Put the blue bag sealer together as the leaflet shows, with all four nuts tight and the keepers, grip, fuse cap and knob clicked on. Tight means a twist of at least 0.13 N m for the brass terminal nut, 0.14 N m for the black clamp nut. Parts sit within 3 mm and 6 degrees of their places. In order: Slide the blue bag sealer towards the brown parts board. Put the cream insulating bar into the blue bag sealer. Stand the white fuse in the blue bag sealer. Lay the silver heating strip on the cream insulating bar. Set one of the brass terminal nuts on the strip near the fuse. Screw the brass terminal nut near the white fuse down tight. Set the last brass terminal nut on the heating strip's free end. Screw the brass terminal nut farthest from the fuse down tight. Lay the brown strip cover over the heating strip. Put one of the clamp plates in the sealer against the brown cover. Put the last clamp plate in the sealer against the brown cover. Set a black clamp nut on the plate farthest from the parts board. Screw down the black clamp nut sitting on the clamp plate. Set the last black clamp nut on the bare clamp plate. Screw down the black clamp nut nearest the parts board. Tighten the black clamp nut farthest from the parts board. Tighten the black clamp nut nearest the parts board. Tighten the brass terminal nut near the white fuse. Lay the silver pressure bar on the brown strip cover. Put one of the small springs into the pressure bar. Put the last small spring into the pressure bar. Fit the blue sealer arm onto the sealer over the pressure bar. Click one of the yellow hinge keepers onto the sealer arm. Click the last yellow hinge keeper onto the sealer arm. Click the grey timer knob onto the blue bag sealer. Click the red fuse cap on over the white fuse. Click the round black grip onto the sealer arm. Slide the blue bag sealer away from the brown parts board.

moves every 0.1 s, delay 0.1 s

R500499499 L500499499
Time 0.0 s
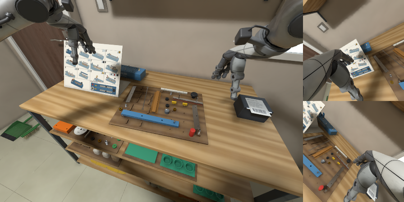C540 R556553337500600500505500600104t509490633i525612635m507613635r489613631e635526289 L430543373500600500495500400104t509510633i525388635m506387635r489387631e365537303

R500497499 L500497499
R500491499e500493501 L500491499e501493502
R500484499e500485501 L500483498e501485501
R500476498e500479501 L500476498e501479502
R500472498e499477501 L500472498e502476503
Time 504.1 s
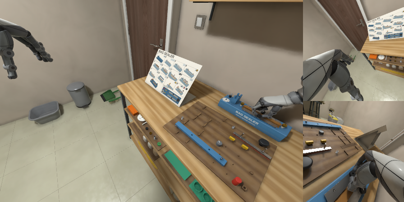C540 R648624369496600502413496550006t517536623i518569624m507547580r489544571e644563279 L403540342500600500495500400104t509510633i525388635m506387635r489387631e351517248

Rt500504498i500495498m500500499r500500499
Rt501507497i502490496m500500496r500500497
Rt501510497i502489496
R499498498500509500500t501509497m500500497r500500497
R499498497500525499500t500509497m500500497r500500497
R499498497501537499500t500510497m500500497r500500497
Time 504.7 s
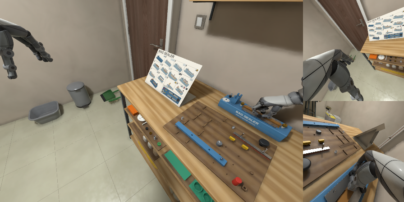C541 R648625369497600502418496557004t517536622i519566624m507547576r489544568e645563277 L403540342500600500495500400104t509510633i525388635m506387635r489387631e351517248

R499498497501541500500t500509497m500500497r500500497e514474462
R499499497501541500500t500509497m500500497r500501497
R498499498501540500500t500509497m500500497r500501497
R497499498502537500500t500509497m500500497r500501497
R497498498502535500500t500509497m500501497r500501498e502490489
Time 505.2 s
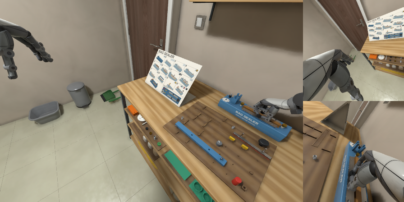C540 R649625369500600503482498598004t517536622i519566623m507547570r489545562e651549259 L403540342500600500495500400104t509510633i525388635m506387635r489387631e351517248

R497499498501535500500t500510497
R497499499501540500500t500510497m500501499r500502499
R497499500501545500500t500510497
R497498500502551499500t500510497
R497499501501556499500t500510496e492526532
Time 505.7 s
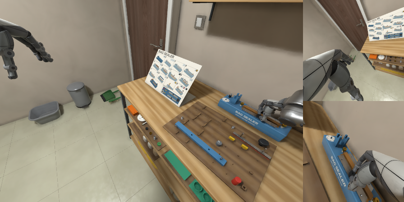C540 R649625368502600502554497584005t517536622i518566623m507548568r489547560e651554260 L403540342500600500495500400104t509510633i525388635m506387635r489387631e350517249

R497499501501559499500t500510496
R498498502500560499500t500510497
R498498502499557499500t501511497i501493497e477526552
R498498502499552499500t501512497
R498498502499536499500t501512496
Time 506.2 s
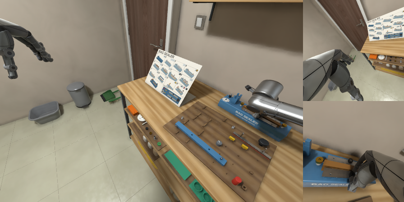C540 R648624368503600501600497499006t517534623i519565623m507548568r489547560e643567281 L403540342500600500495500400104t509510633i525388635m506387635r489387631e351517249

R499498502498517499500
R500498501499505499500t501511496
Rt501511496
Rt501511496
Rt501511497
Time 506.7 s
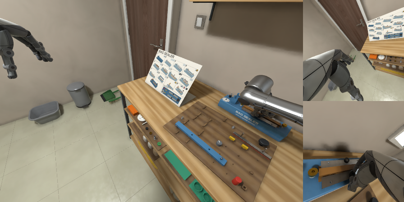C540 R648624368504600499599496484006t517535622i518566624m507548568r489547560e640569285 L403539342500600500495500400104t509510633i525388635m506387635r489387631e351517249

Rt500505499i500496499
R501498502500499500500t500499500i500499500
R501499501500497500500i500500499
R501499501500495500500i500500499
R500499500500486500500t500500499i500501499
R500499499500472500500t500499500i500502500
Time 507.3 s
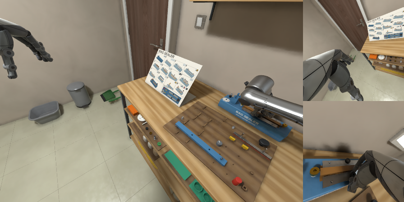C540 R648624368504600499599496489009t517533623i518567624m507548568r489547560e640568285 L403540342500600500495500400104t509510633i525388635m506387635r489387631e351517248

R501499498500458500500t499496500i499504500
R501499497500448501500e521475455
R501499497501442501500t500498500i500502500
R500499498501441501500m500500501r500499501
R500499499501444501500t500501500m500499502r500499502
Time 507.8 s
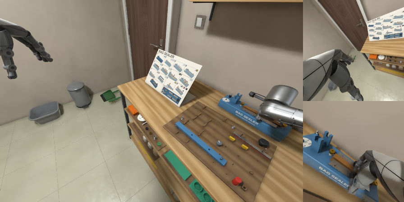C540 R648625369504600501574496567014t516529622i518571623m507548568r489547560e649559267 L403540342500600500495500400104t509510633i525388635m506387635r489387631e351517248

R500499499501449501500m500499504r500499503
R501499499501453501500m500500506r500499505e501475491
R501497499501459501500m500500507r500499506
R502497499501465501500m500500506r500499505
R501498499501468501500m500500504r500499504
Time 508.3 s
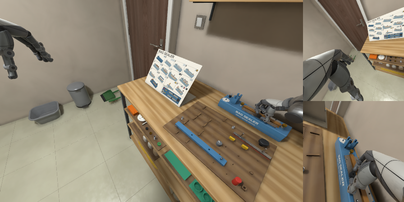C540 R648625369502600503499497600013t516530622i518571623m507547576r489545567e651547258 L403540342500600500495500400104t509510633i525388635m506387635r489387631e351517249

R500498500501466501500m500500503r500499503e498511513
R498498501500463501500e498531516
R498499500499460501500e494541524
R499499499499458501500 Le500500502
R499499499499456501500
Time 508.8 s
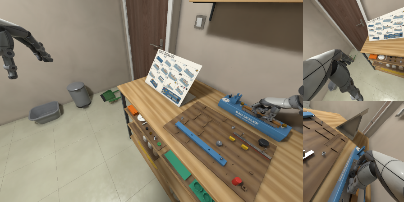C540 R648625369499600504433496574013t516530622i518571624m507547580r489544571e649559268 L403540342500600500495500400104t509510633i525388635m506387635r489387631e351517248

R498499500499465501500
R498498500499482501500
R499499498499495500500
R499498497
hold
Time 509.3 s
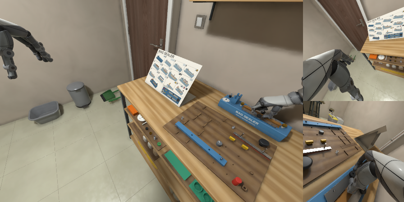C540 R648625369496600503413495549013t516530622i518571624m507547580r489544571e644564277 L403540342500600500495500400104t509510633i525388635m506387635r489387631e351517248

hold
hold
hold
hold
R499498498
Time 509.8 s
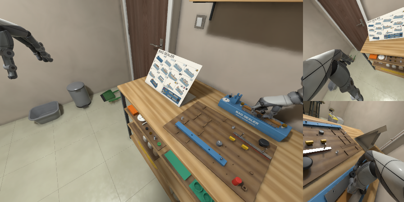C540 R648624369497600502413496550013t516530622i518571624m507547580r489544571e644564278 L403540342500600500495500400104t509510633i525388635m506387635r489387631e351517248

hold
R499499499
hold
Rt500502500i500499500
Rt501505500i500495500
Rt501506500
Rt501506500i501495500
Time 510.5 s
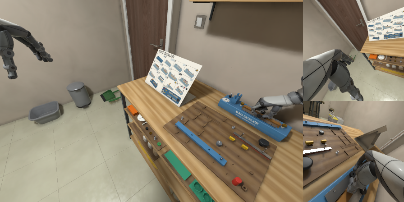C540 R648624369497600502413496550010t517532623i518570624m507547580r489544571e644564278 L403540342500600500495500400104t509510633i525388635m506387635r489387631e351517248

Rt500501500i500499500
Rt500504498i500496498m500500499
Rt501508497i501493497m500500497r500500497
Rt501510496i502490495m500500496
R499498499500502500500t501510497i502491496r500500497
R499498499500516500500t501510497i502491496m500500497r500500497
R499498498500532500500t500510497m500500497r500500497e515485467
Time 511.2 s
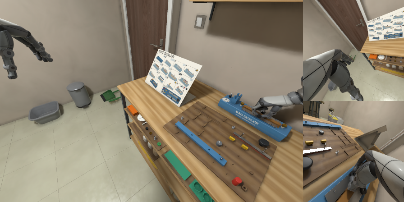C540 R648625369497600502414496550005t517536622i519566623m507547576r489544568e644564277 L403540342500600500495500400104t509510633i525388635m506387635r489387631e351517248

R499498497500540500500t501510497m500500497r500500497 Le499503504
R499499498501542500500t501510497m500500497r500501497
R500499498501542500500
R499499498501538500500t501510497m500500497r500501497
R498498499501535500500e502485488
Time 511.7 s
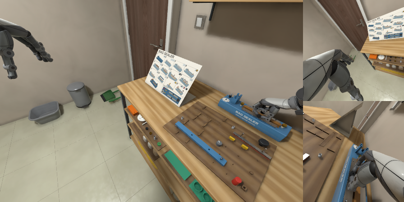C540 R648625369499600502463497593004t517536622i519566623m507547571r489545563e651552261 L403540342500600500495500400104t509510633i525388635m506387635r489387631e351517249

R498499499502534500500t501510497m500501497r500501498
R498499499501538500500
R498499499501543499500
R498499499501548499500
R498499500501553499500e495523526
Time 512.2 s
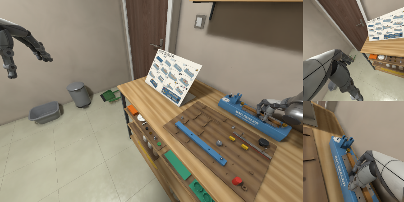C540 R648624368501600502530498596005t517536622i519566623m507548568r489546560e651551257 L403539342500600500495500400104t509510633i525388635m506387635r489387631e350517249

R498499500500558499500 Le500500502
R498498501500560498500
R499498501499559498500
R499499500499554499500
R499498500499546499500
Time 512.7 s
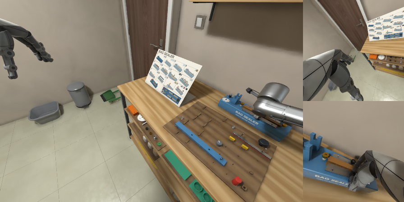C540 R648625368503600502596497526005t517535623i519566623m507548568r489546560e646564275 L403540342500600500495500400104t509510633i525388635m506387635r489387631e351517249

R499498500498527498500
R499498500498510499500
R500498499499502499500
hold
R500499500t501507498i500494498
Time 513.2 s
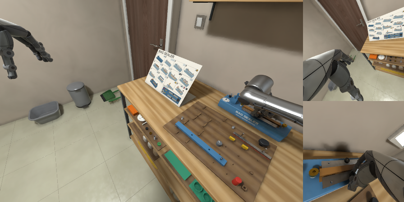C540 R647624368504600499599496484005t517536623i519566623m507548568r489546560e640569285 L403540342500600500495500400104t509510633i525388635m506387635r489387631e351517248

Rt500502499i500498499
R500498500500498500500t500499500i501500500
R500499500500496500500i501500500
R500499499500492500500t500499500i500500499
R500499499500479500500t500499500i500501500
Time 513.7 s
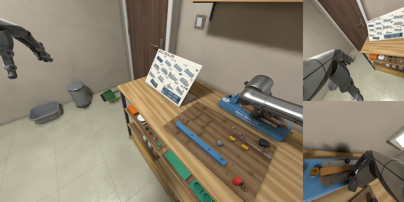C540 R647624368504600499599496488007t517534623i519568624m507548568r489546560e640569284 L403540342500600500495500400104t509510633i525388635m506387635r489387631e351517248

R500499499500465500500t500497500i500503500e517483470
R501499498500452500500i500504500
R501499497500445501500t499497500i499502500m500500501r500500501
R501499498501442501500i499500500m500499506r500498505
R501499499501441501500m500498508r500499506
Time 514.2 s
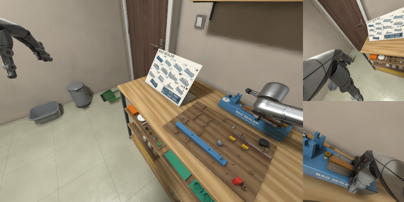C540 R648624369504600500587496550012t516531623i519572623m507548568r489546561e648561270 L403539342500600500495500400104t509510633i525388635m506387635r489387631e351517248

R500499499501445501500m500499508r500499506
R500498499501449502500m500500506r500499506e503472483
R500498499501455502500
R502496500502462501500
R502498499501466501500m499500501r500500501
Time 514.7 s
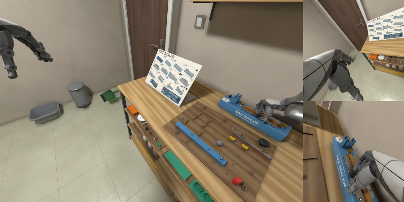C540 R648625369501600502510498599012t516530623i518571623m507547579r489543570e651548258 L403540342500600500495500400104t509510633i525388635m506387635r489387631e351517249

R501498500501467501500
R499498501500464501500e498524516
R498498501500461501500e496539520 Le501499501
R499499499499459501500
R499499499499457501500
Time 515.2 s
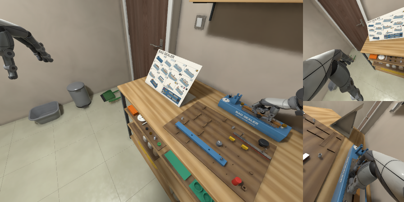C540 R648625369499600504443496582012t516530623i518571623m506547580r489543571e649558266 L403540342500600500495500400104t509510633i525388635m506387635r489387631e351516248

R498498500499461501500
R497499499499476501500
hold
hold
hold
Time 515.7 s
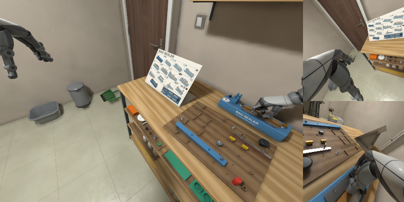C541 R648624369496600503413496549012t516530623i518571623m506547580r489543571e644563277 L404540342500600500495500400104t509510633i525388635m506387635r489387631e351516247

hold
Rt501502499
Rt501505499i500496500
Rt501505500i500495500
Rt500501500i500495500
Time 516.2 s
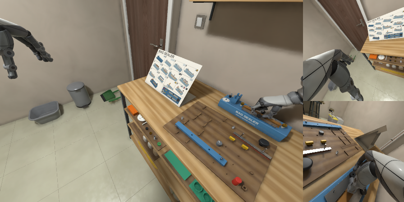C540 R648624369496600502413496550010t517532622i518570624m506547580r489543571e644563278 L403540342500600500495500400104t509510633i525388635m506387635r489387631e351516248

Rt500499500i501495500
Rt500504499i500497499
Rt501508498i501494497m500501498r500500497
Rt501512496i501491495m501500496
Rt501510497r500500497
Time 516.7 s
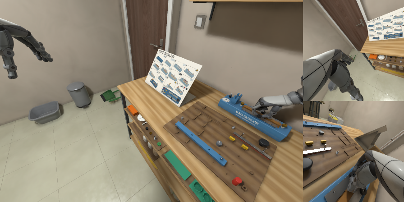C540 R648624369496600502413496550006t517534622i518567624m506547578r489543569e644563278 L403540342500600500495500400104t509510633i525388635m506387635r489387631e351516248

R499499498500512500500t501510497i502491496m500500497r500500497
R500499498500528500500t501510497m500500497r500500497
R500498497501538500500t501510497m500500497r500500497
R500498497501541499500t501510497m500500497r500501497e513472465
R500499497501542499500
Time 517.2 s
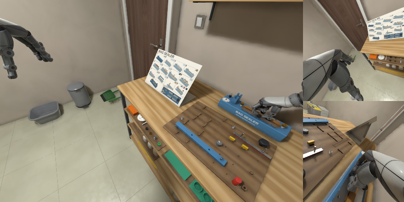C540 R648624369498600502434497575005t517535622i519566623m507547573r489543565e649560267 L403539342500600500495500400104t509510633i525388635m506387635r489387631e351516247

R499499498501540500500t501509497m500500497r500501497
R498499498501537501500
R498499498501536500500e502493489
R498499498501537500500t501509497m500501498r500502499
R498499498502542499500t501508498
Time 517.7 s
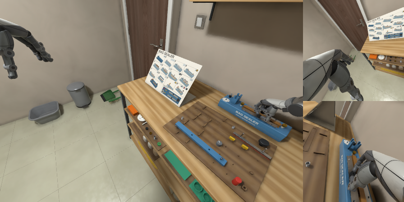C540 R648625368500600502497498600004t517536622i519567623m507547569r489545561e651549257 L403540342500600500495500400104t509510633i525388635m506387635r489387631e351516248

R498499498502547499500
R498499499501553499500e495522520
R498499500501557499500
R499499500500559499500
R499499500500560499500
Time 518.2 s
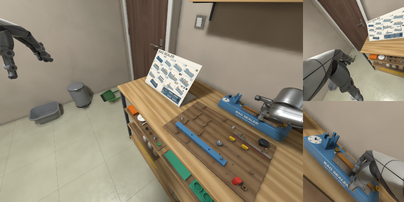C540 R648624368502600503575497566005t517536622i519566623m507548568r489547560e650558264 L403540342500600500495500400104t509510633i525388635m506387635r489387631e351516248

R498499499499556499500e476526552
R498499499498548499500
R499499499498531499500
R499499499
hold
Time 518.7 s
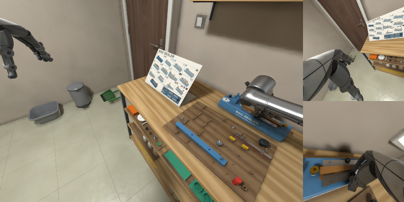C540 R648624368503600500599497486005t517535622i519566623m507548568r489547560e640569284 L404539342500600500495500400104t509510633i525388635m506387635r489387631e351516247

hold
Rt501507498i501493497m500501500
R500499500500499499500t500503499i500497499
R500499499500497499500t500499500i500501500m500499500
R500499499500493500500m500499500
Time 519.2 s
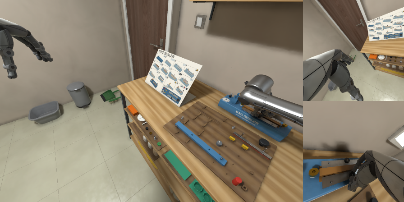C540 R648624368504600499599496485006t517535622i519566623m507549568r489547560e640570285 L404539342500600500495500400104t509510633i525388635m506387635r489387631e351516248

R500499499500480500500t500499500
R500499499500466500500t500499500i500501500
R501499498501453500500t500497500i500502500e521479459
R501499498501445501500t500497500i500503500
R501499498501442501500i500502500
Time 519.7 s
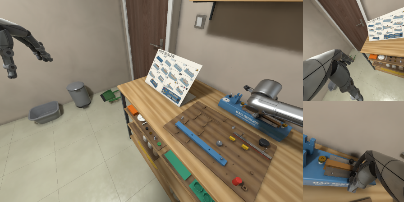C540 R648624368505600500595495529009t517532622i519569624m507548568r489547560e646564274 L404539342500600500495500400104t509510633i525388635m506387635r489387631e351516247

R500499498501442501500m500499505r500498504
R500498499501444501500i499500500m500499506r500497507e507471471
R500498499501448502500m500501508r500497507
R501497500501454502500m500500507r500499506
R502498500502461501500
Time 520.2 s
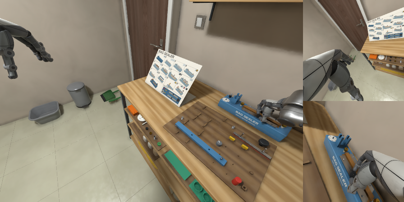C540 R648625368502600502527498596012t516530622i518571624m507547574r489544567e651551258 L403540342500600500495500400104t509510633i525388635m506387635r489387631e351516248

R502497500502466501500m500500503r500500502
R501498500501467501500r500500501
R499497501500463500500e497519517
R498497501500460500500e495536521
R498499499499459501500 Le499503504
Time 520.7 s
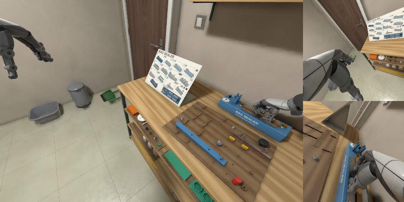C540 R649624369500600504462496592012t516530622i518571624m507547580r489543571e651550261 L403540342500600500495500400104t509510633i525388635m506387635r489387631e351516248

R498499499499457502500
R498497500499460501500
R498499499499476501500
hold
R499498498499499500500
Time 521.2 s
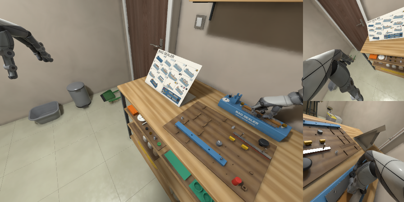C541 R648625369496600503413495550012t516530622i518571624m507547580r489543571e645563277 L404540342500600500495500400104t509510633i525388635m506387635r489387631e351516247

hold
Rt500502500i500498500
Rt501505500i501495500
hold
R499499499t501505500i501495500
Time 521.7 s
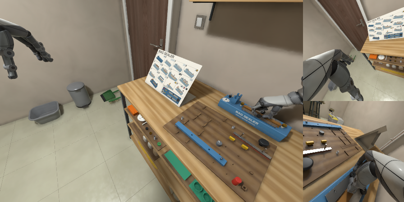C540 R648624369496600502413496550009t517532622i518569624m507547580r489543571e644563278 L403540342500600500495500400104t509510633i525388635m506387635r489387631e351516248

Rt500502499i500498499
Rt500506498i500494497m500500498r500500498
Rt501509497i501491496m500500496r500500497
Rt501510497i502491496r500500497
R499499499500505500500t501510497i502491496m500500497r500500497
R500499499500520500500t501510497m500500497r500500497
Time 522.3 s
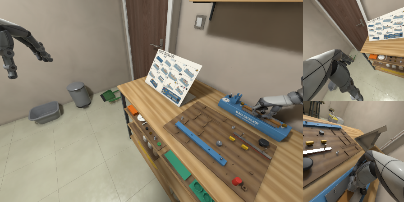C540 R648624369497600502413496550005t517535622i519566623m507547576r489543568e644563278 L403540342500600500495500400104t509510633i525388635m506387635r489387631e351516247

R500499498500534500500t501510497m500500497r500500497
R500499498501540499500t501510497m500500497r500501497
R500499498501541499500t501509497m500500497r500501497e510473469
R500499498501541500500
R500499498501539500500t501509497m500500497r500501498
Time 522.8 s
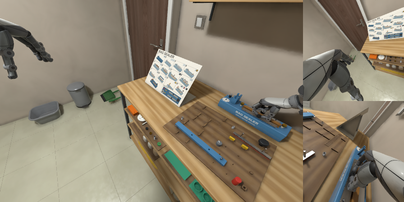C540 R648625369499600502452498588005t517536622i519566623m507547572r489544563e650555263 L403540342500600500495500400104t509510633i525388635m506387635r489387631e351516248

R499499498502536500500
R498499498502535500500e501496493
R498500498501539500500t501509497m500501499r500501499 Le499506505
R499499499501545500500t500508498
R499499499501550499500
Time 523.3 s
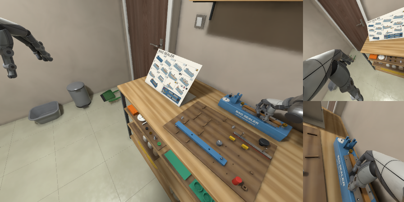C540 R648624368501600502526498597005t517536622i519567623m507548568r489546561e651551257 L403539342500600500495500400104t509510633i525388635m506387635r489387631e351516248

R499499499501555499500
R499499500500559499500
R499500500500561498500t501508497i501490496
R499499500499558498500
R499499500499553499500
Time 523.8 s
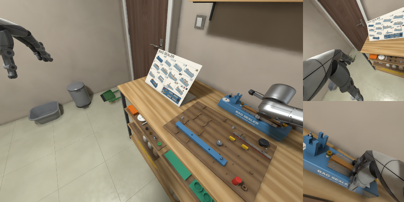C540 R648624368502600502592497539005t517535622i519566623m507548568r489546560e647563271 L403539342500600500495500400104t509510633i525388635m506387635r489387631e351516248

R499499499498541499500t501510497
R499499499498521499500e486507524
hold
hold
hold
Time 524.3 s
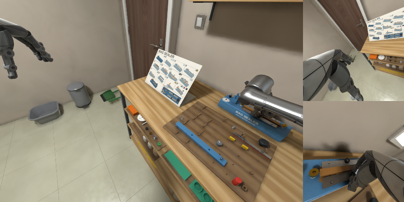C540 R648624368503600499599497484005t517535622i518566623m507548568r489546560e640570285 L404540342500600500495500400104t509510633i525388635m506387635r489387631e351515247

Rt500505498i501495498
R500499499500498499500t500501500i500499500
R500499499500496500500t500499500i500501500
R500499499500493500500
R500499499500481500500t500499500
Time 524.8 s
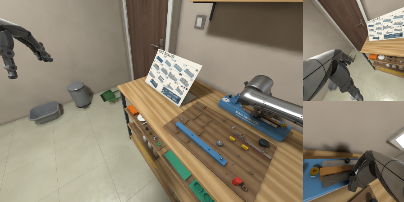C540 R648624368504600499599496487007t517534622i518567624m507548568r489546560e640570285 L404540342500600500495500400104t509510633i525388635m506387635r489387631e351515247

R500500499501466500500t500499500i500501500
R501499498501453500500t500497500i500503500
R501499497501445501500e521472455
R501498498500442501500
R500498499501442501500m500499504r500499503
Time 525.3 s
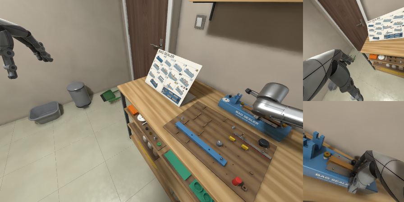C540 R648625368504600501587496549011t517532622i518570623m507548568r489546560e648562269 L404540342500600500495500400104t509510633i525388635m506387635r489387631e351515247

R500498499501445501500m500499506r500498505
R500498499501448501500t500499500m500499507r500499506e503476484
R501498499502454502500m500500506r500499506
R502497500502461502500m500500505r500499505
R502497500501466501500m500500504
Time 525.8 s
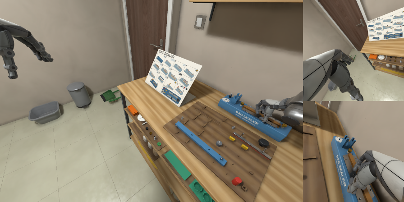C540 R648625368502600502511498599012t516530622i518571623m507547576r489544567e651549257 L404540342500600500495500400104t509510633i525388635m506387635r489387631e351516248

R500497501501466500500r500500502
R499498501500464501500e497522515
R499498500500461501500e495538521
R499499499500459501500
R499499499500456501500
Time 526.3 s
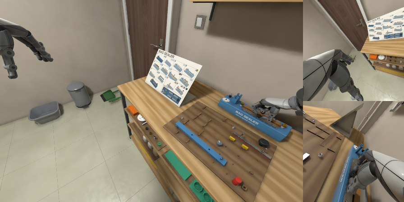C540 R648624369499600504449496586012t516530622i518571623m507547580r489544571e650554263 L404539342500600500495500400104t509510633i525388635m506387635r489387631e351516248

R498498500499460501500
R497499500498476501500
R498498499
R499498497499499500500
R500498498
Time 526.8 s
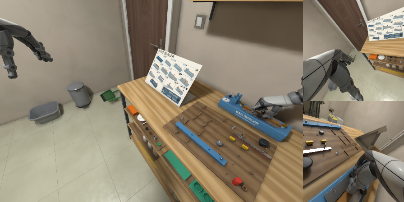C541 R648624369496600502413495549012t516530622i518571623m507547580r489544571e644564277 L404540342500600500495500400104t509510633i525388635m506387635r489387631e351516247

hold
hold
Rt501502500i500498500
Rt501504500i500495500
Rt501504500
